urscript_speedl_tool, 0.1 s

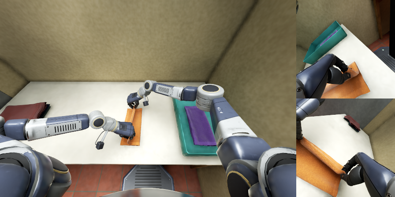R -108 619 406, -5 100 0, -100 -5 -1, 2, tips 16 34 125, 20 52 126, 6 51 127, -13 47 122, -27 49 109. L -116 619 189, 0 100 0, -100 0 0, 0, tips 17 -40 125, 22 -56 127, 8 -53 127, -13 -48 122, -27 -48 109. Base. Head 0 52. Camera 694, 0 79 62, 100 0 0

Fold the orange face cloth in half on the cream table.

speedl(in_tool([0.001, -0.009, -0.006, 0.00, 0.00, 0.00]), a=5) # right
rq_move(255) # right
set_thumb([0.000, 0.000, 0.000]) # right
set_index([0.000, 0.000, 0.000]) # right
set_middle([0.000, 0.000, 0.000]) # right
set_ring([0.000, 0.000, 0.000]) # right
set_little([0.000, 0.000, 0.000]) # right
speedl(in_tool([-0.002, -0.010, -0.006, 0.00, 0.00, 0.00]), a=5) # left
rq_move(255) # left
set_thumb([0.000, 0.000, 0.000]) # left
set_index([0.000, 0.000, 0.000]) # left
set_middle([0.000, 0.000, 0.000]) # left
set_ring([0.000, 0.000, 0.000]) # left
set_little([0.000, 0.000, 0.000]) # left
set_base([0.000, 0.000, 0.00])
set_head([0.00, 0.00])
